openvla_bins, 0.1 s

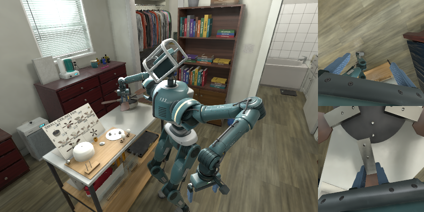R -340 -49 1639, 4 87 50, 98 -13 16, 26. L 185 371 701, 3 87 49, -94 19 -29, 110. Base. Camera 906, -4 -87 -49

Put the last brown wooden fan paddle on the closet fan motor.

130 123 140 128 139 134 2 128 128 128 128 128 128 255 128 128 128
